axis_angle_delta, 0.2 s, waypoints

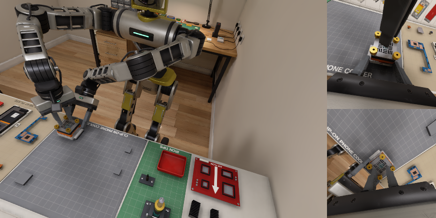R 505 -112 87, 0 0 -100, 94 -33 0, 25. L 469 -115 23, 78 9 -61, 11 -99 0, 66. Base. Camera 747 325 571, -69 -18 -70, -37 92 13

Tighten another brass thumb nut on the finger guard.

right position: -1.1 0.9 -0.1; rotation: 0.00 0.00 1.00 29.5
left position: 0.0 0.0 0.0; rotation: -0.15 0.87 -0.48 0.1; gripper: 5.0
base: 0.0 0.0 0.0
